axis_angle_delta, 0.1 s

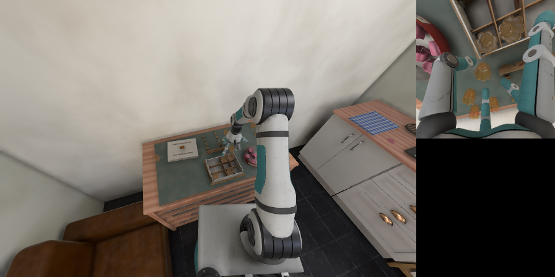R 607 -6 101, 0 0 -100, 87 50 0, 66, tips 0 -41 147, 109 -35 133, 24 33 147, -24 33 147, -111 -36 131. Base. Camera 20 184 899, 64 -2 -77, -3 -100 0

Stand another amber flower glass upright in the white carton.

position: 1.6 -0.7 -0.8; rotation: -0.01 -0.05 -1.00 9.5; gripper: 6.6; thumb: 0.0 0.0 0.0; index: 0.4 -0.1 -0.4; middle: 0.0 0.0 0.0; ring: 0.0 0.0 0.0; little: -0.2 -0.1 -0.2
base: 0.0 0.0 0.0
